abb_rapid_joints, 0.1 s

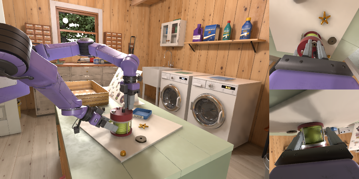R joints 100 -14 50 89 10 53 -76, 492 203 51, 66 49 -56, -60 80 0, 80. L joints 108 43 61 85 79 90 59, 572 251 134, 0 0 -100, 75 -66 0, 18. Torso joints 684. Base. Camera 651 -466 394, -7 97 -23, 100 8 4
T_ROB_R: MoveAbsJ [99.8,-14.0,49.5,89.1,9.7,52.6,-76.4], vmax, fine, tool0;
T_ROB_R: g_MoveTo 79.7;
T_ROB_L: MoveAbsJ [108.2,42.6,61.3,84.6,78.6,90.1,59.1], vmax, fine, tool0;
T_ROB_L: g_MoveTo 17.9;
Set_torso [684.2];
Set_base [0.0,0.0,0.0];

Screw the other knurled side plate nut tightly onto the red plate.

T_ROB_R: MoveAbsJ [99.7,-14.0,49.5,89.0,9.8,52.6,-76.4], vmax, fine, tool0;
T_ROB_R: g_MoveTo 70.1;
T_ROB_L: MoveAbsJ [109.3,42.1,59.7,84.5,80.1,89.1,21.2], vmax, fine, tool0;
T_ROB_L: g_MoveTo 0.0;
Set_base [0.2,0.0,0.0];
